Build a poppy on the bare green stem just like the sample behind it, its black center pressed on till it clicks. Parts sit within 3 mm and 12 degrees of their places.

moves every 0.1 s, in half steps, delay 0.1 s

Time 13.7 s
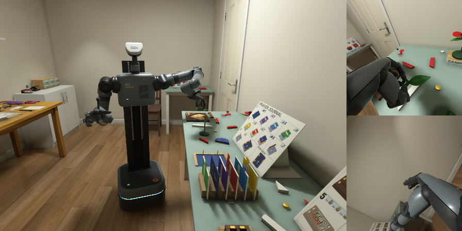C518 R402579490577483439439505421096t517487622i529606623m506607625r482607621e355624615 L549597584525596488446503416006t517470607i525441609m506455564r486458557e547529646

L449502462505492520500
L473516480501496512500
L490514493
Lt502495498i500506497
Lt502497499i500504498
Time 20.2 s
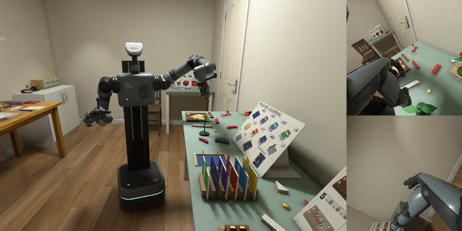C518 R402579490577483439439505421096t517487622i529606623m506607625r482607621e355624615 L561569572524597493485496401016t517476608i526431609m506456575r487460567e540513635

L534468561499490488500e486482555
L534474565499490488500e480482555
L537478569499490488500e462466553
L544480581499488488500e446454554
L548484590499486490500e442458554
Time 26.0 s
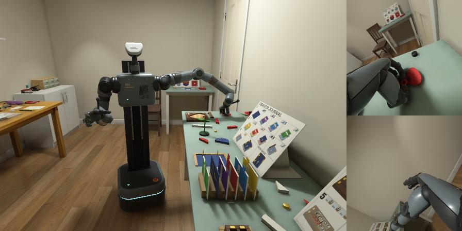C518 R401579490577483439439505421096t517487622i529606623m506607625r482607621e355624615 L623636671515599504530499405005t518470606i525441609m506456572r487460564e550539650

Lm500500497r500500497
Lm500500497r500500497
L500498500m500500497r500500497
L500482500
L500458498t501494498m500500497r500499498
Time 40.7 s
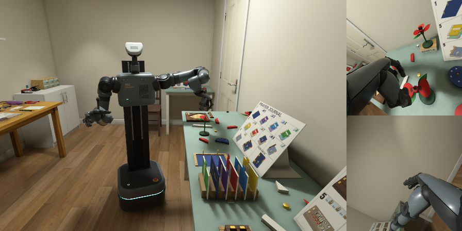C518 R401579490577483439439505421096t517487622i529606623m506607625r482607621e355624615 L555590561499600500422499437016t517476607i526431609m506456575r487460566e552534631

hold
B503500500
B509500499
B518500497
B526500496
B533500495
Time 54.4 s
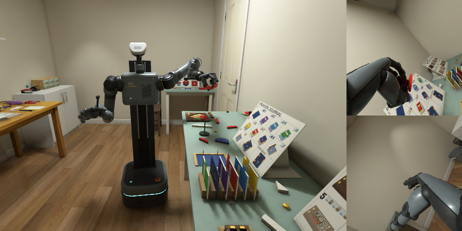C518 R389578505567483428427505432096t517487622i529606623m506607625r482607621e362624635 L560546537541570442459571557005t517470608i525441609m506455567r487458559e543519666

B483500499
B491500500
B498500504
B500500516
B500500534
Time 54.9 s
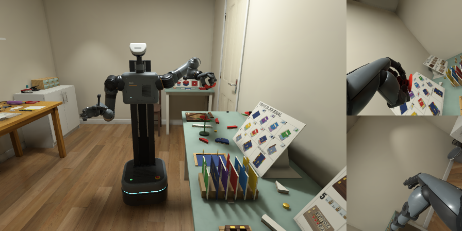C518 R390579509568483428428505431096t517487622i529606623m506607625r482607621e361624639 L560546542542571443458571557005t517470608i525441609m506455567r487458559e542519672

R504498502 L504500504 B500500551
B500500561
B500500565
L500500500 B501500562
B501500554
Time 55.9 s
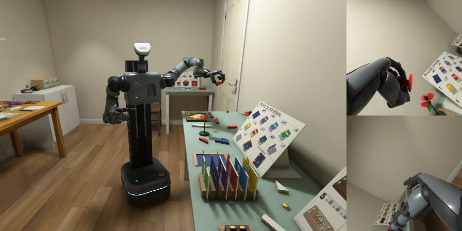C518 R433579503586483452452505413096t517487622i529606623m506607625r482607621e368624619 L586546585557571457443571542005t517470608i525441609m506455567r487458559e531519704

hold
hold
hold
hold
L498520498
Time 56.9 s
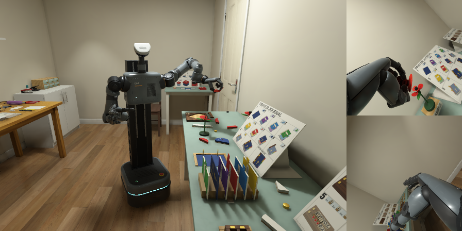C518 R433579503586483451452505413096t517487622i529606623m506607625r482607621e368624619 L581564580551579467437561549005t517470608i525441609m506455567r487458559e541520695

L453548453533496522500
L453542453531496522500t502496499i500504497
L451542452531496522500t502495499i500505497m500500499r500500499
L451544452533498520500t502496499
L453548451533498520500t501497499i500504498
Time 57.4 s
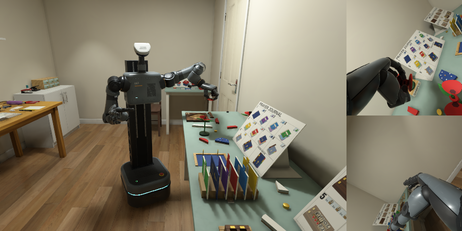C518 R433579503586483451451505413096t517487622i529606623m506607625r482607621e368624619 L567577568534594495426530560005t518470608i525441609m506455566r487458559e558531671

L455554453531496520500m500500501e529540398
L461572461525496518500r500501501
L468584470519498513500
L483572485512500507500t501495499
L494546494504500502500t501496499
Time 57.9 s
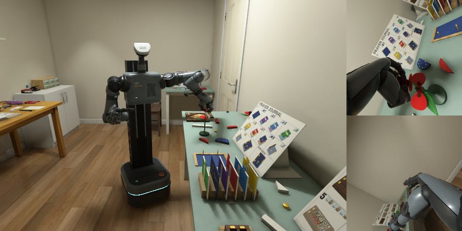C518 R433579503586483451451505413096t517487622i529606623m506607625r482607621e368624619 L558597559520597517422505562006t518470608i525441609m506455567r487459560e562541650

L500522500
hold
hold
Lt500496498
L500500502
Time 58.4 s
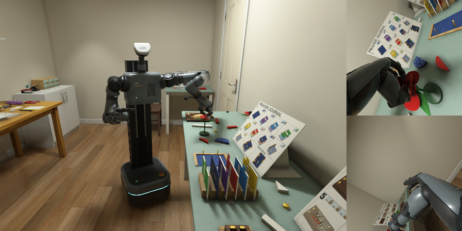C518 R433579503586483451452505413096t517487622i529606623m506607625r482607621e368624619 L558598559520597516422505562006t518470608i525441609m506455567r487459560e562542649

L498502504504502502500
L498504506510504505500
L499504508512504505500
L499506508510504505500
L500508504
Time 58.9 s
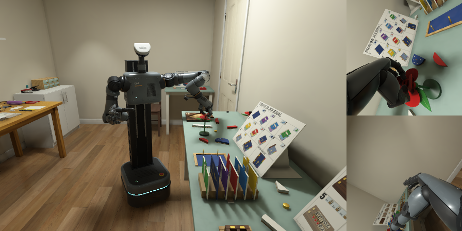C518 R433579503586483451452505413096t517487622i529606623m506607625r482607621e368624619 L557600561517596523424498564005t517470608i525441609m506455567r487459560e562542649

L500510502
L500512500
L500512500
L500512500
L500512502
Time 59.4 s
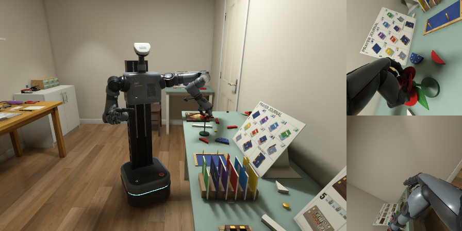C518 R433579503586483451452505413096t517487622i529606623m506607625r482607621e368624619 L557602561517596523424498565005t517470608i525441609m506455567r487459560e562543649

L500510502
hold
hold
Lt501497499i500503499
Lt501499500i500501500
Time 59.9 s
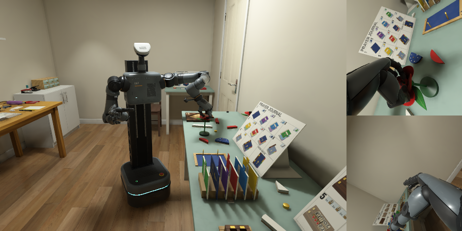C518 R433579503586483451452505413096t517487622i529606623m506607625r482607621e368624619 L557604561517596523424498565006t517471608i525441609m506455567r487459560e562544649

Lt500501500i500499500
hold
Lt500502500i500498500
Lt500503500i500497500
Lt500505501i501494500
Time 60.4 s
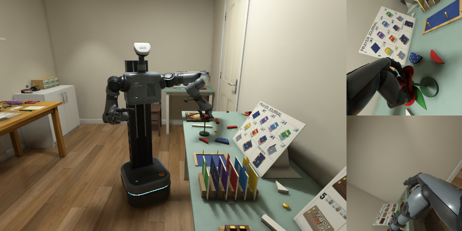C518 R433579503586483451452505413096t517487622i529606623m506607625r482607621e368624619 L557604561517596523424498565009t517473608i525439609m506455567r487459560e562544649

Lt500505500i501492500m500501504r500501503
Lt500502499m500500505r500501505
Lt500500499m500500506r500501505
Lm500500504r500500504
hold
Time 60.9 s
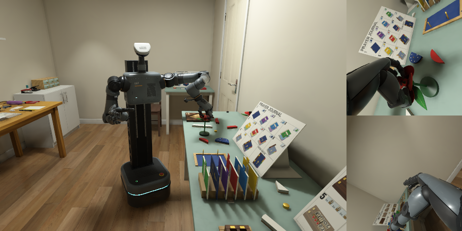C518 R433579503586483451452505413096t517487622i529606623m506607625r482607621e368624619 L557604561517596523424498565016t517477607i526431609m506456574r487460566e562544649

Lm500500501
Lm500500501
L500498500
L500482500
L502462504500498500500
L514452527498494494500
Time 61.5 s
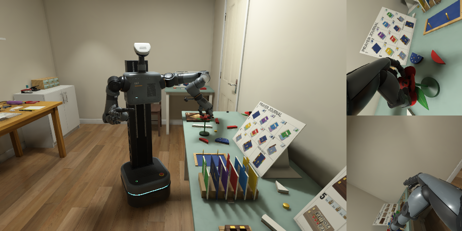C518 R433579503586483451452505413096t517487622i529606623m506607625r482607621e368624619 L557600561517596523423498564016t517477607i526431609m506456575r487460566e562542650

L530450556495490486500
L543464577493488481500
L548486588493486481500
L552502592493486483500
L552508592493486485500
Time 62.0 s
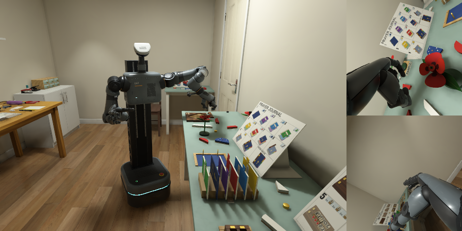C518 R433579503586483452452505413096t517487622i529606623m506607625r482607621e368624619 L569593581529594520418514555016t517477607i526431609m506456575r487460566e558533670

L550510590493484487500
L550510590493484487500
L550512590493486489500
L552514592493486491500
L552514592495486492500e446470554
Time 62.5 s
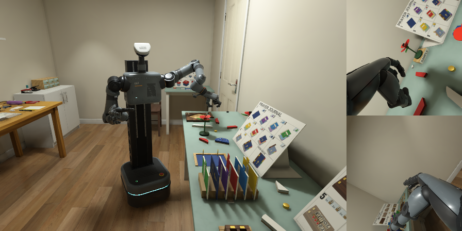C518 R433579503586483452452505413096t517487622i529606623m506607625r482607621e368624619 L583596606536592517413526542016t517477607i526431609m506456575r487460566e545521690

L552514590494486494500
L550516588492486495500
L552516590494484498500
L552516590494484500500
L552516588494486500500e465484520
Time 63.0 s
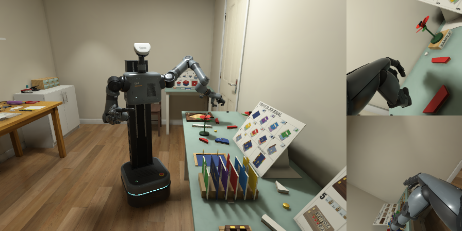C518 R433579503586483451452505413096t517487622i529606623m506607625r482607621e368624619 L597600631537591517409531528016t517477607i526431609m506456575r487460566e532514699

L554516590496486502500e471490516
L552518590496486504500e479490511
L552518590496486506500e486492505
L554518588496486506500e492494501
L554518588497486508500e500496496
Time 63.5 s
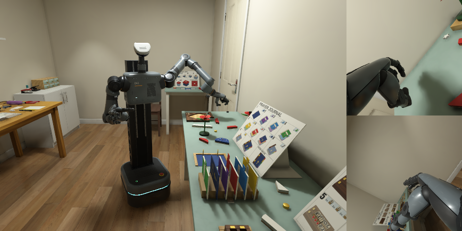C518 R433579503586483451452505413096t517487622i529606623m506607625r482607621e368624619 L612606655531593517405529514016t517477607i526431609m506456575r487460566e527512702

L554518590499486510500e507498492
L554518588499486510500e515500489
L552520588499486512500e521504485
L552522590499484514500
L554522588499484516500
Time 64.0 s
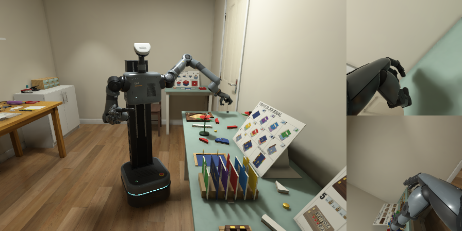C518 R433579503586483451452505413096t517487622i529606623m506607625r482607621e368624619 L626611680518596520402518501016t517477607i526431609m506456575r487460566e531513698

L554524588501486516500
L552528582503486516500
L540530561503490512500
L522528532502496506500
L507518513500498502500
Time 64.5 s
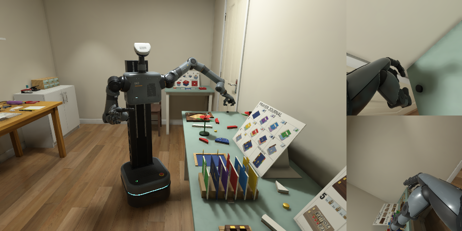C518 R433579503586483452452505413096t517487622i529606623m506607625r482607621e368624619 L637619698503597523401505491016t517477607i526431609m506456575r487460566e541521695

hold
hold
hold
L498514498
L496532498
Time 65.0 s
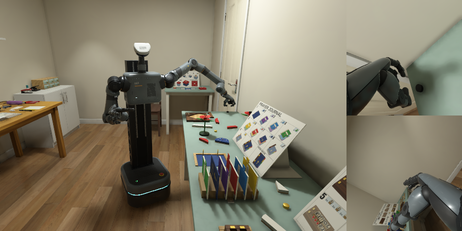C518 R433579503586483451452505413096t517487622i529606623m506607625r482607621e368624619 L637621698503597522401505490016t517477607i526431609m506456575r487460566e542522694

L492552497
L490562497
L494550500500502498500
L498530500
L500514500
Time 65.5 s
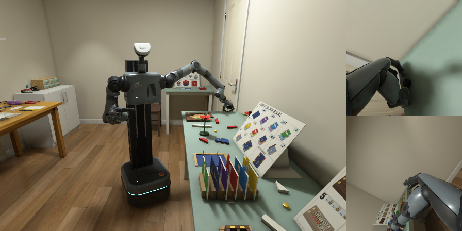C518 R433579503586483451452505413096t517487622i529606623m506607625r482607621e368624619 L636634698504597522401506491016t517477607i526431609m506456575r487460566e547526690

L500510500
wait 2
Lt500500501i500500501
hold
Lt500498501i500502501
Lt500495500i499505500
hold
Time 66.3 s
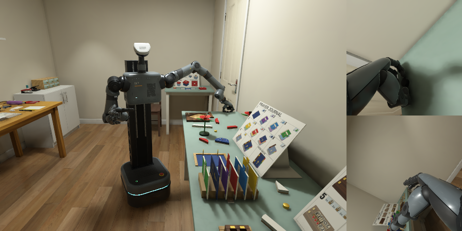C518 R433579503586483451452505413096t517487622i529606623m506607625r482607621e368624619 L636634698504597522401506491013t517475608i526433609m506456575r487460566e548527690

Li499505500
Li499505500
Lt500503500i500500501
Lt501499499i500503499m500500499r500500499
Lt501493497i499506496m500500497r500500497
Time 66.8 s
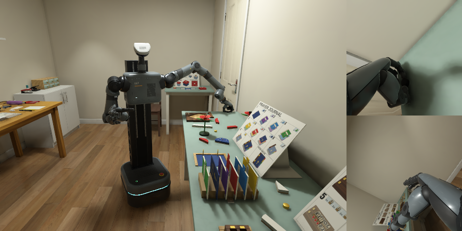C518 R433579503586483451452505413096t517487622i529606623m506607625r482607621e368624619 L636635698504597522401506491010t517473607i525437609m506456575r487460566e548527690

Lt501489496i499509495
Lt501491497m500500497r500500497
Lt502490497i499510496m500500497r500500497
Lm500500497
Lt502494498i499507498m500500497r500500497
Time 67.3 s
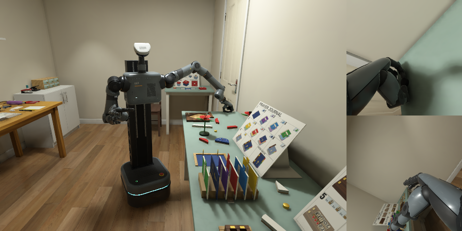C518 R433579503586483451452505413096t517487622i529606623m506607625r482607621e368624619 L636635698504597522401506491007t516471607i525439608m506456570r487460561e548527690

L500498500t502494498i499506498m500500497
L498480498t502493498i499507497m500500497r500499497
L496460494t502494498i499506497m500500497
L482442475498504494500t502496499i500504498m500500497r500499498e462462523
L468432448497508488500m500499498r500499499e450450527
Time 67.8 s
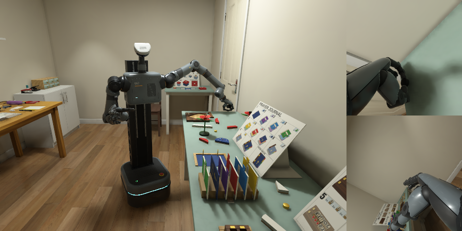C518 R433579503586483451452505413096t517487622i529606623m506607625r482607621e368624619 L633625694507597521401509493007t517471607i525438608m506456564r487458557e543522693

L457440429497512486500i500505498r500499499e448452524
L450456418497514484500t502494498i500506497r500499499e454466523
L448468412497514484500t502493498i500507497e458478523
L448470410497514486500t501492497i499508496e464488524
L448474410499514488500t501491497i499509496
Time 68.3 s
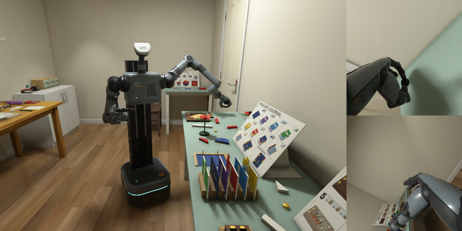C518 R433579503586483451452505413096t517487622i529606623m506607625r482607621e368624619 L621615673522596517403522504007t517471607i525439608m506455564r486457556e531514699

L448478410499514488500t502490496i499510495
L448480410501514490500
L446482410501514490500t503488496i499511495
L446482412501514492500e502508504
L448482410502516494500e510512503
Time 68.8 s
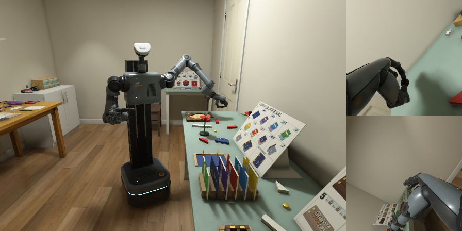C518 R433579503586483451452505413096t517487622i529606623m506607625r482607621e368624619 L606608646535593513407533518007t516470607i525439609m506455564r486457556e528514702

L448484410502516496500t503492497i499508497m500500499
L448484410504514496500t503495498i500505498
L448484410504514498500
L446484408504514500500
L448486410504514502500t502493498i500507497
